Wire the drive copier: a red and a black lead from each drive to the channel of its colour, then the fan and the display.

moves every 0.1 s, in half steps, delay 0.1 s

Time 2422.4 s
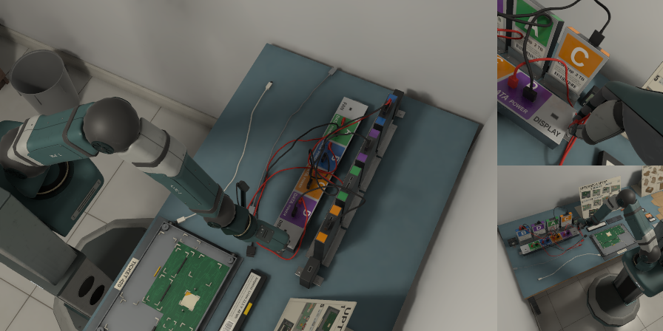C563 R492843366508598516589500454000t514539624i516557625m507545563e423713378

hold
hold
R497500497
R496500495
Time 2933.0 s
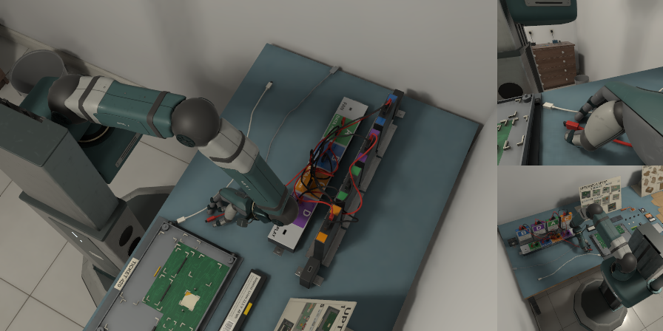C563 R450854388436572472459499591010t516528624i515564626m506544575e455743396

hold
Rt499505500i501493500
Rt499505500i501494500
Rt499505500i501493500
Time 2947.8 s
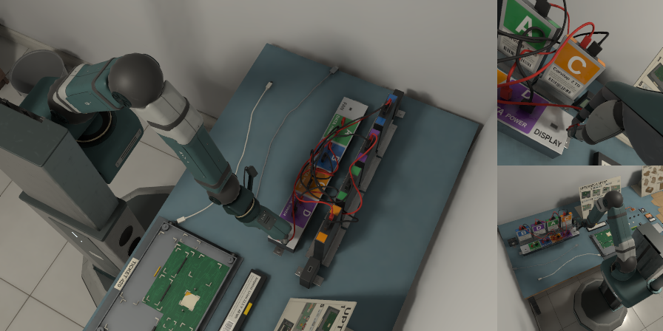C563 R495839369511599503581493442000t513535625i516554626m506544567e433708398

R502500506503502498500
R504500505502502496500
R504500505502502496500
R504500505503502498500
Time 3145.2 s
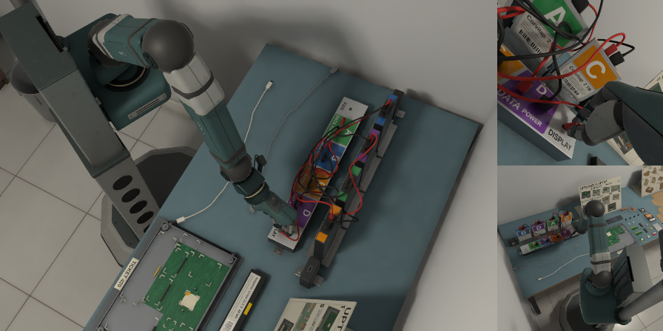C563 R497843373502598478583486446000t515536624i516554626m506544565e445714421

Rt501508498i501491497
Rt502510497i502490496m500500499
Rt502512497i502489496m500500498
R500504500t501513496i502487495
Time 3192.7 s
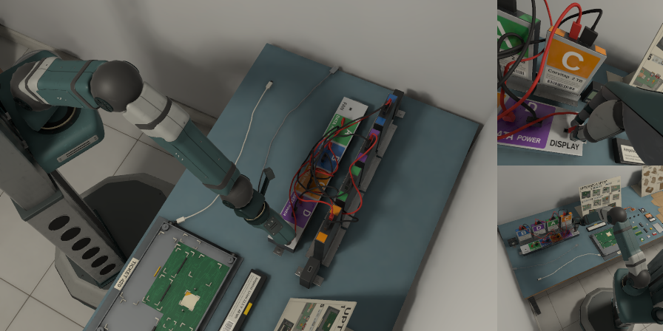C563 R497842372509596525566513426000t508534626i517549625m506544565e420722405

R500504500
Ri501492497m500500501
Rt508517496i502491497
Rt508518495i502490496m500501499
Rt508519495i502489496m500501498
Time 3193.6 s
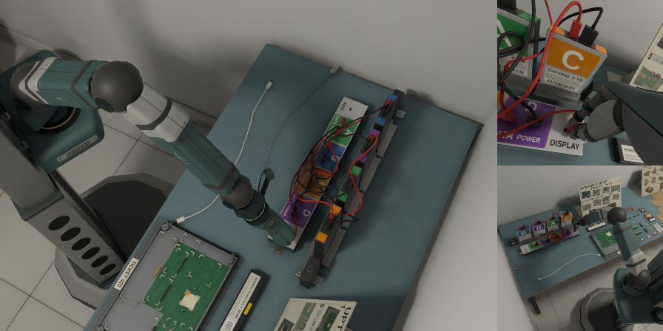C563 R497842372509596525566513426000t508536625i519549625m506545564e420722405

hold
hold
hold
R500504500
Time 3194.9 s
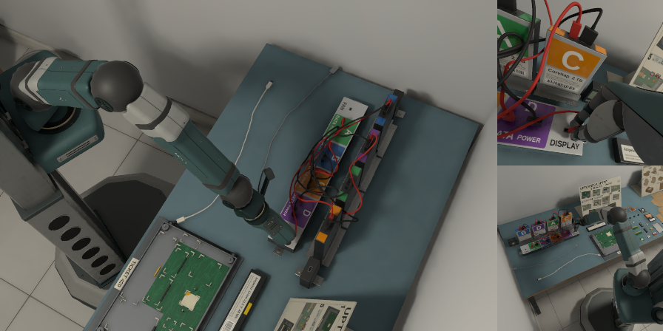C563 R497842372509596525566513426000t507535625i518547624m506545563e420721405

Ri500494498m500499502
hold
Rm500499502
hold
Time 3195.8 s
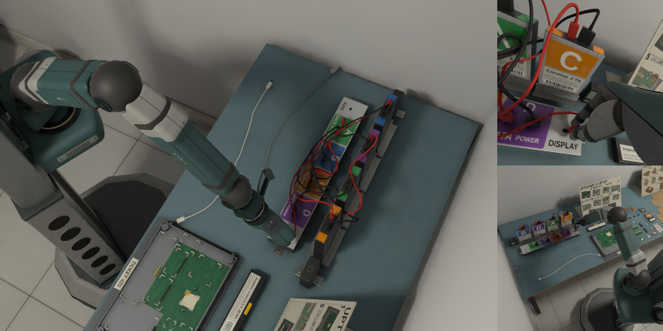C563 R497842371510596525565513425000t509535626i517550625m506544565e420721405

hold
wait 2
R500498500
hold
hold
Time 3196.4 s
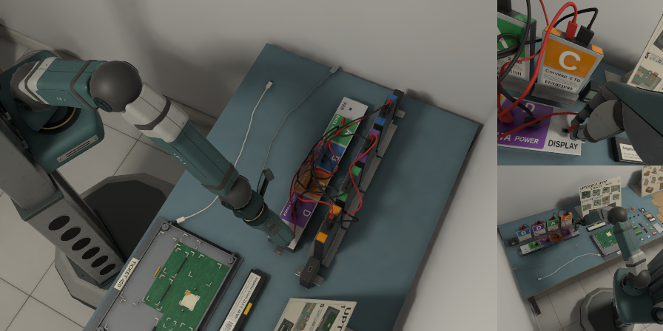C563 R497841371510596525565513425000t509535626i517550625m506544565e420721405

hold
R499502502
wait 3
R501502498
hold
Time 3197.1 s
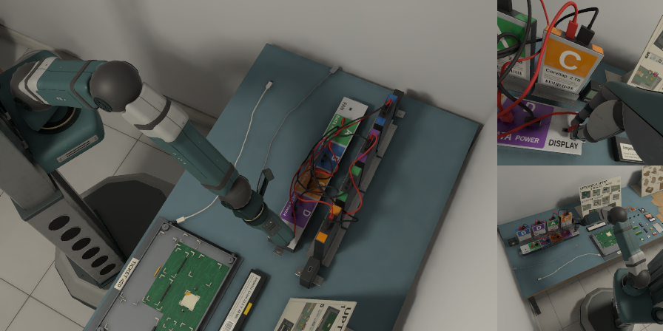C563 R497842371510596525565513425000t509535626i517550625m506544565e420721405

R499502497
R498504499
hold
R500504500t507515496i501490496
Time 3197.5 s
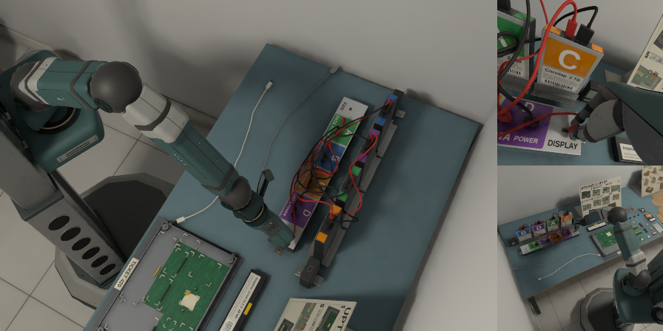C563 R497842371510596525565513425000t509535626i517550625m506544565e420722404

Rt507516496i502489496
Rt507518495i502488495m500501499
Rt507520495i502486495
R500506500t507521494i502485494m500501498
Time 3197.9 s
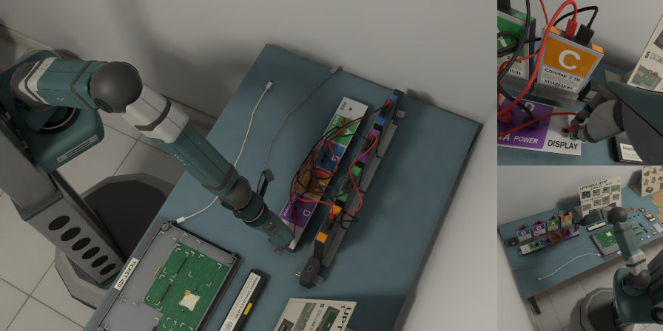C563 R497842371510596525565513425000t508535626i517550625m506545564e420722404

hold
hold
hold
hold
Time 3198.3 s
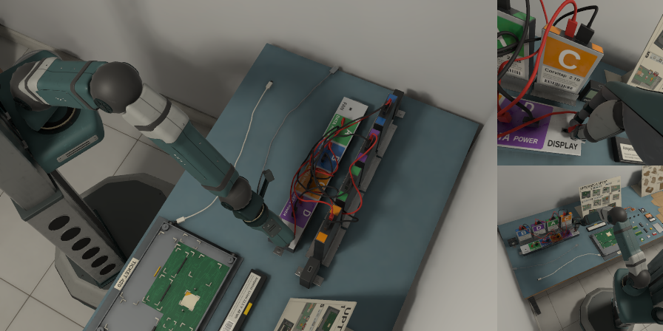C563 R497842371510596525565513425000t508536625i520548625m506545563e420722404

hold
R502504501497496501500
R502504501496492500500
R501504503497492501500
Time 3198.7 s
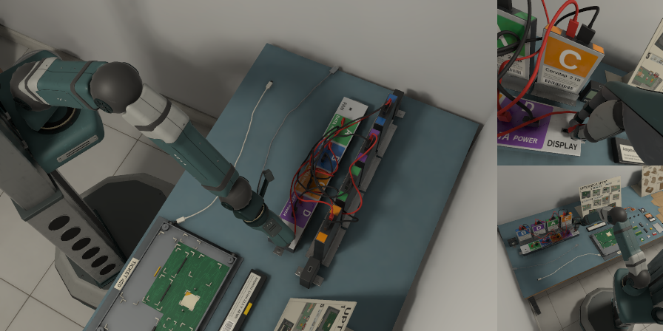C563 R497842371509597524566512426000t507536625i520548625m506545563e420722404

R500504504499496502500
R499504502503502499500
R496504498505510498500
R495504497506514496500
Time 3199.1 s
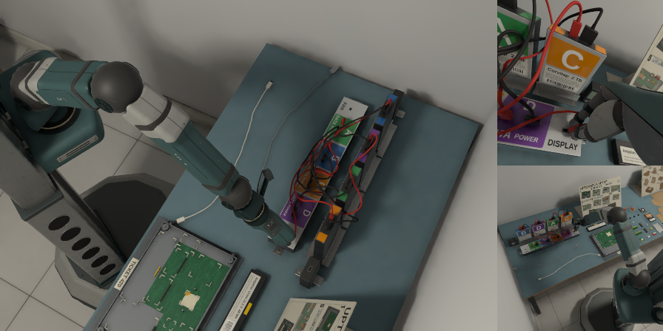C563 R497842371510596525565512425000t507537625i520548625m506545563e420722404

R496504498506512496500
R500504500503504499500
R502504501497496501500
R501504503496492503500
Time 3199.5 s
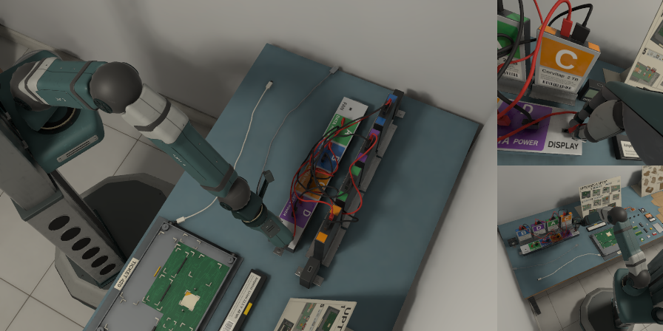C563 R497842371512596526563513423000t506537625i520547625m506545563e420722404

hold
hold
hold
R500500500
R500498500
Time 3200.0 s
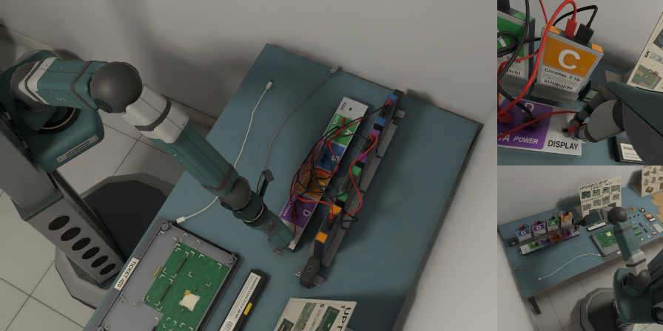C563 R497842371511596525564513424000t506537625i520547625m506545563e420722404

R500498500t510517496i500490496
R499496502t510513497i499493497
Rt509512498i498494498m500499501
R500498500m500499502
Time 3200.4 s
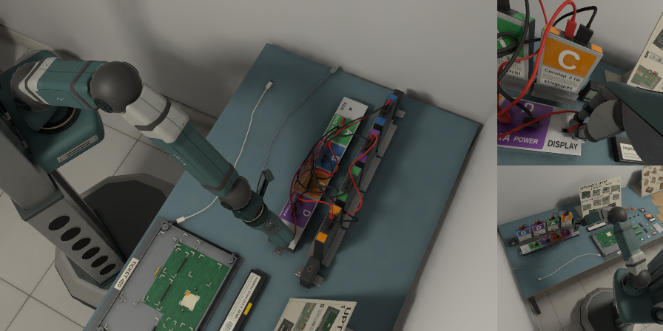C563 R497842371511596525564513424000t506537625i519548625m506545563e420721404

Rt509513497
hold
hold
R503500504498494504500
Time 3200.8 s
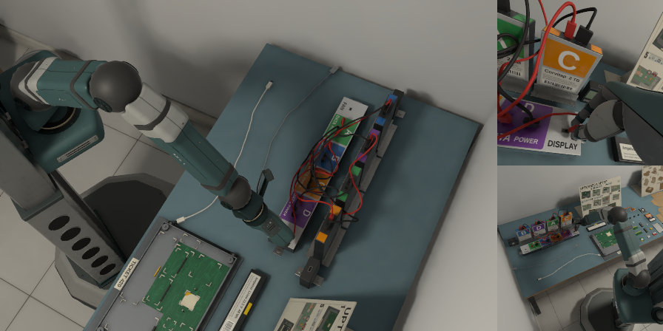C563 R497842371511596525564513424000t507536625i517550625m506545565e420721404

R505500504495486506500
R506500505494484508500
R505498504495486506500
hold
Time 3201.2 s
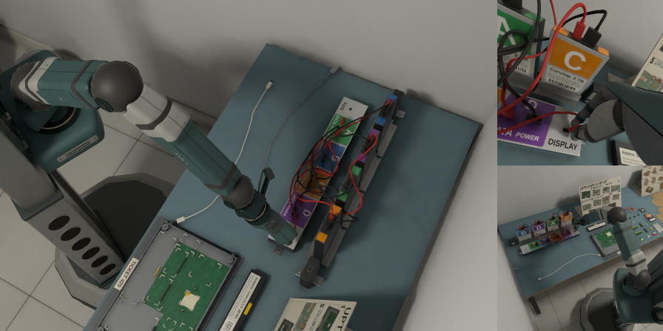C563 R498842372504597523570514430000t507536625i517550625m506545565e420722405

R500500500499498502500
hold
hold
R500498500
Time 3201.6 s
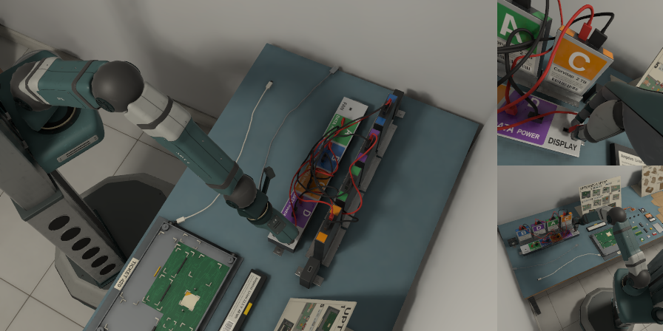C563 R498842372502597522572514432000t507536625i517550625m506545565e420722405

hold
hold
R500502500
hold
hold
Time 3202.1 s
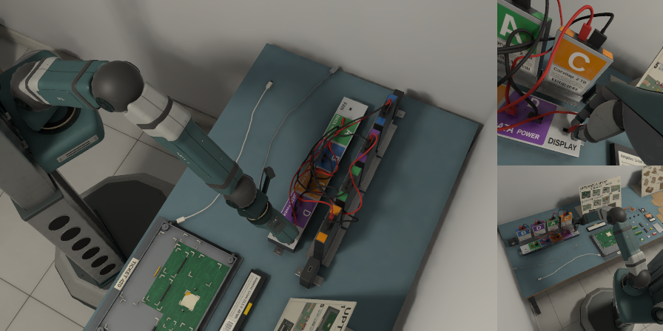C563 R498842372502597522572514432000t507536625i517550625m506545565e420722405

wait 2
R500502500
R500504500
R500504500
hold
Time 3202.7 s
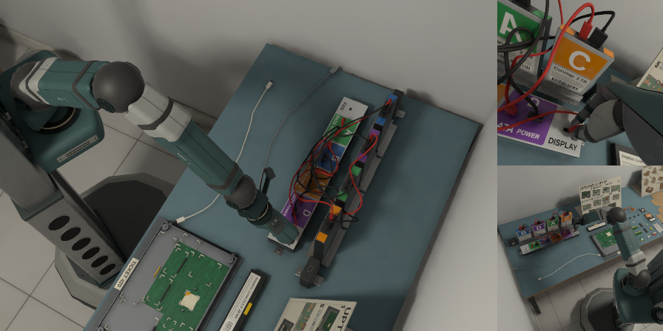C563 R498842372503597522572514432000t507535625i517550625m506545565e421722405

hold
R500504500m500500501
R500506500
Rt509515496i502490496
Rt509517496i502489496m500500499
Rt509518495i502488495m500500498
Rt509519495i502487495
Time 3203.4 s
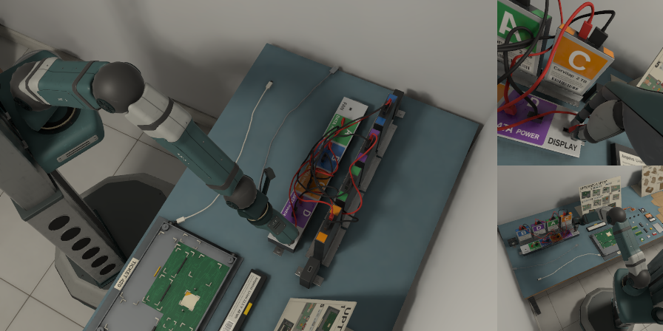C563 R498842372503597522572514432000t507535625i517549625m506545564e421723405

Rt509520494i502486494
R499506502500498500500m500500499
R502504501497494501500
R504504502496492503500i497489495
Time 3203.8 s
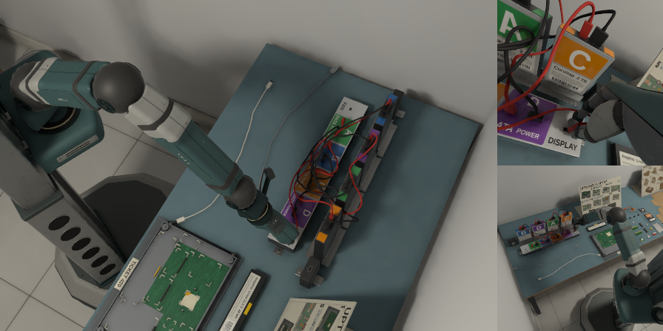C563 R498843372502598521573513433000t508538625i524546624m506545563e421723405

R503502504496492503500
hold
R499502502501504498500
R496502498506510496500t508514496i495491496
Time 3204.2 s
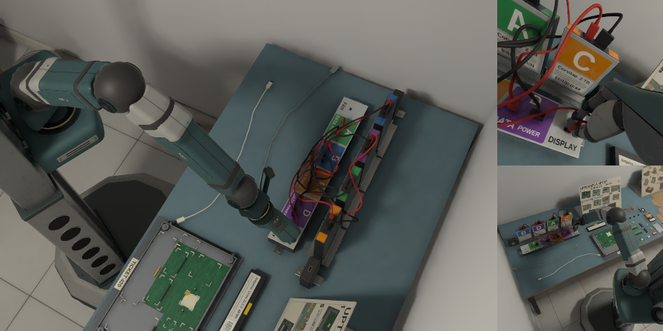C563 R498843372501598520574513434000t508540624i524546624m506545563e421723405

R495502496506514496500t508515496i495490496
R497502496506512496500
R499502497503504499500i498488495
R502502501499496502500
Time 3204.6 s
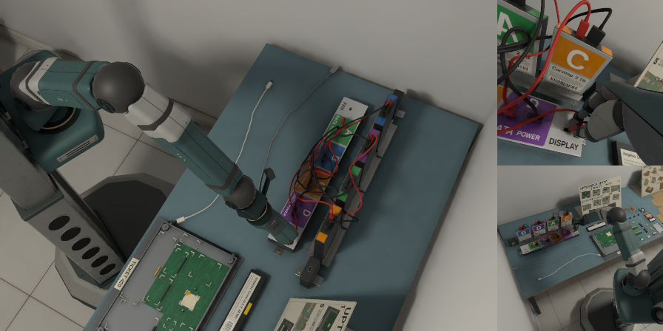C563 R498843372504597524570514429000t506541624i521548625m506545563e421723405

R502502501496494503500
R502502501497494501500t510513497i497490496
Rt510515496i497489495
hold
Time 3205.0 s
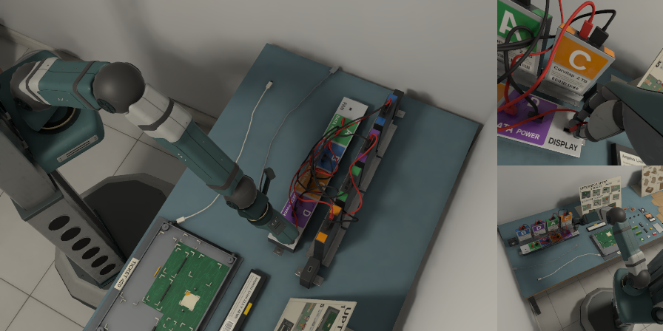C563 R498843372503598522572513432000t503539624i517547624m506545563e421723405

hold
R498500499
R498498499
R500496500t513514497i502490496
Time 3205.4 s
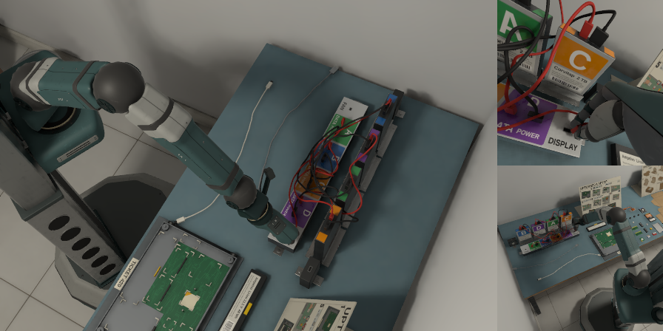C563 R498843372502598522572514432000t503539624i518547624m506545563e421723405

R502494501t513511498i501493497
Rt512509499i500494498m500500501
R500496500m500500502
Rm500499503
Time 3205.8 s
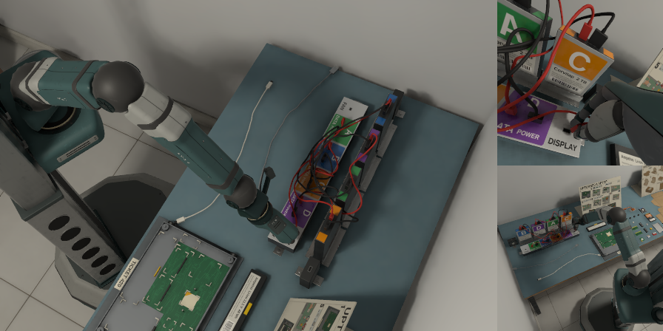C563 R498842372502598522572514432000t504538624i517549625m506545563e420722405

hold
hold
R496500500503512493500
R492502498508524484500
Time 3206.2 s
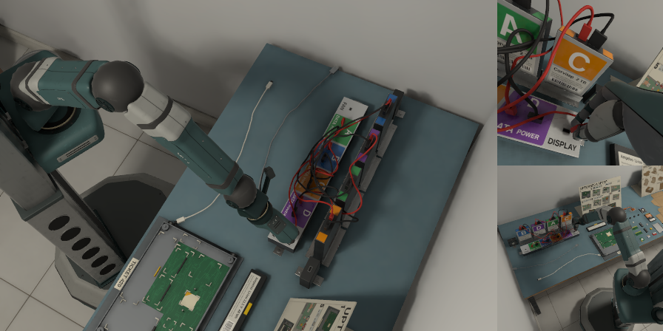C563 R498842372505597523570513430000t504538625i517550625m506544565e420722405

R487502498508528479500
R487502498508526479500
R494502499504516487500
hold
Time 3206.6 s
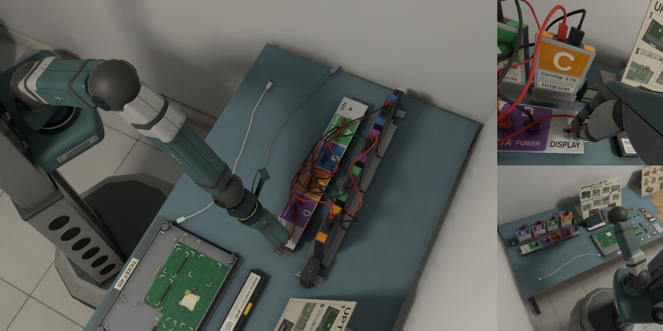C563 R496842372522594525558508419000t504538625i517550625m506544565e419720405

R500500500
hold
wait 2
R500498500
hold
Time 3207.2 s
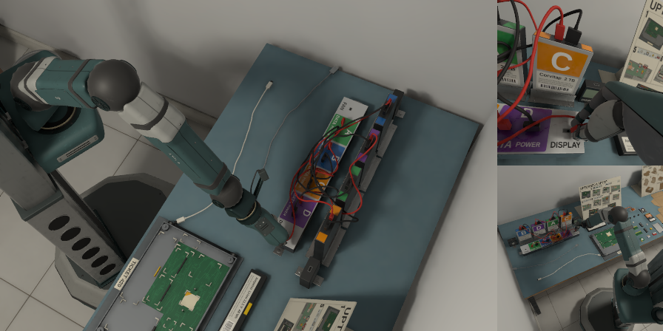C563 R496842372522594525558508419000t504538625i517550625m506544565e419720405

hold
hold
R500502500
hold
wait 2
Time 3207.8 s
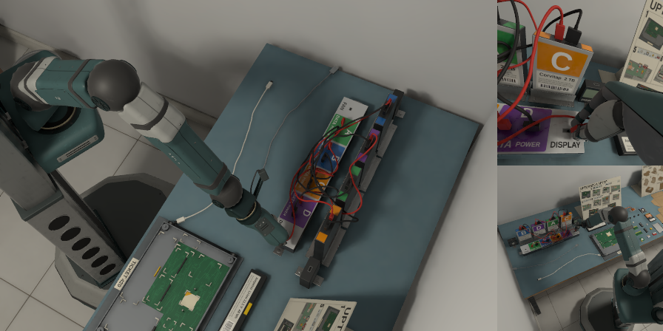C563 R496842372522594525558508419000t504538625i517550625m506544565e419720405

hold
R500502500
R500504500
R500504500
hold
Rt511512498
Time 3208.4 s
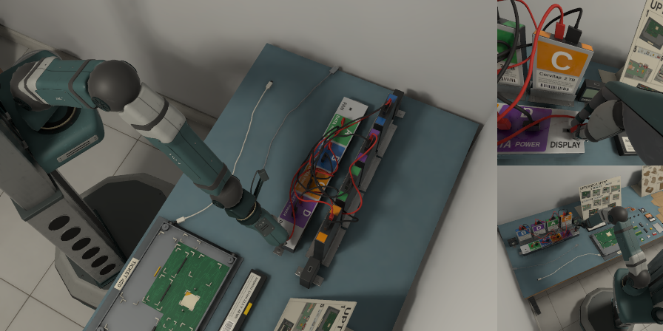C563 R496842372522594525558508419000t505538625i517550625m506544565e419721404

Rt511513497i502490496
Rt511514497i502489496m500501499
Rt511516496i502488495
R500504500t511515496m500501498
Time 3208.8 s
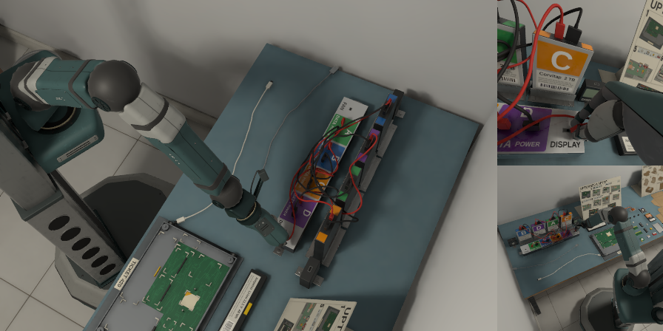C563 R496842372522594525558508419000t505538625i518549625m506545564e419721404

R500506500t511516496
Rt511515497i501489496
Rt511516496i501488495
Rt511518496i502487495
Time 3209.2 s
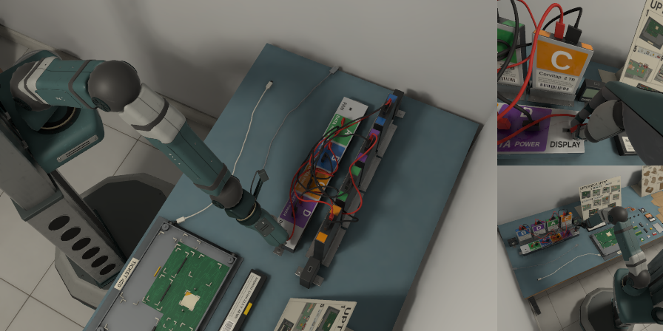C563 R496842372522594525558508419000t505537625i517549625m506545563e419721404

Rt511518495
hold
R502504501497498501500i501488495
R504504502496494503500
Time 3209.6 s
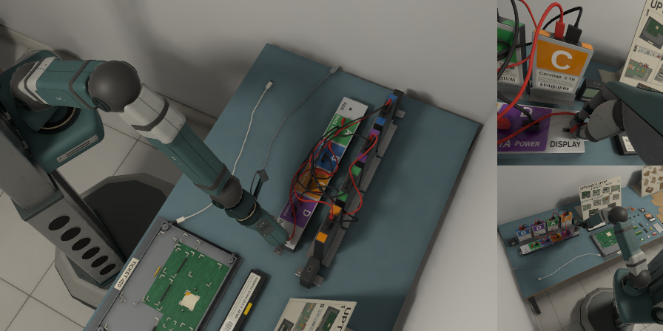C563 R496843372522594525559507419000t504539624i520547624m506545563e419721404

R503502504496494503500
R501502503497496501500
R499502502501502498500
R496502500505508498500
